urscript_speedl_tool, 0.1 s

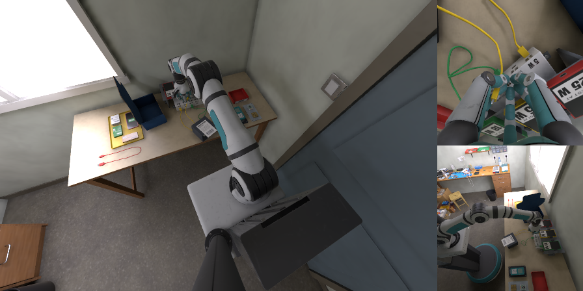R -227 741 749, -1 100 5, -23 -5 97, 13, tips 0 -14 146, 14 -4 147, 9 12 147, -8 12 147, -13 -4 146. Base. Camera 1692, 0 89 46, 100 0 0

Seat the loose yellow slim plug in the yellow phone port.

speedl(in_tool([0.094, -0.044, -0.008, 0.28, 0.00, -0.11]), a=5)
rq_move(234)
set_thumb([0.000, 0.000, 0.000])
set_index([0.000, 0.000, 0.000])
set_middle([0.000, 0.000, 0.000])
set_ring([0.000, 0.000, 0.000])
set_little([0.000, 0.000, 0.000])
set_base([0.000, 0.000, 0.00])
